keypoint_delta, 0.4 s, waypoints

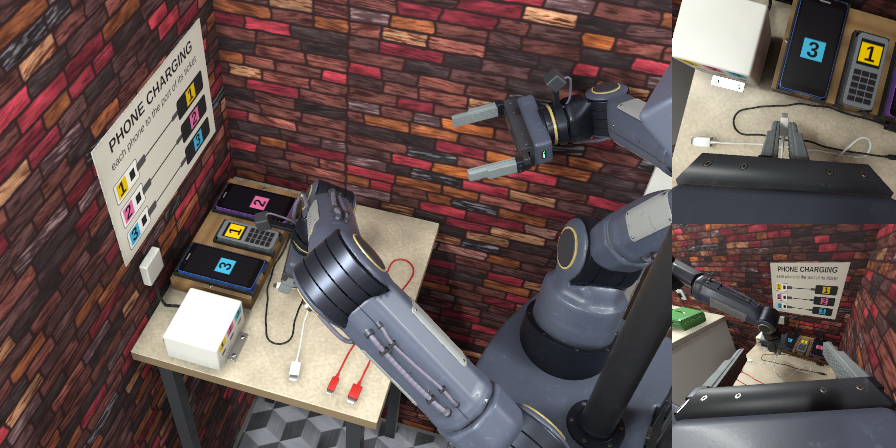R 212 815 928, -96 25 -9, -11 -7 99, 110. L -84 1086 865, -34 94 5, 14 0 99, 11. Camera 1997, 0 73 68, 100 0 0

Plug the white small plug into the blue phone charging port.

R500500499500500500500500500 L485510515503500502501500526
